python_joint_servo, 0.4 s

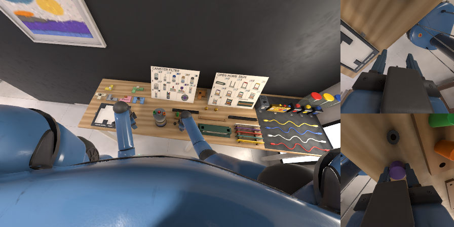R joints -24 10 67 0 -77 -45, 447 -54 22, 0 0 -100, 93 -36 0, 43. L joints 18 -8 120 0 -112 -69, 362 306 201, 0 0 -100, -78 -62 0, 56. Torso joints 791. Base. Camera 93 8 947, 46 6 -89, 13 -99 0
right.servo_j([-0.413, 0.176, 1.164, 0.002, -1.337, -0.787])
right.gripper.move(0.043)
left.servo_j([0.310, -0.135, 2.087, 0.001, -1.953, -1.210])
left.gripper.move(0.056)
torso.move(0.791)
base.move(0.000, 0.000, 0.000)

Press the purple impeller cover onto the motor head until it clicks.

right.servo_j([-0.415, 0.165, 1.217, 0.002, -1.380, -0.784])
right.gripper.move(0.033)
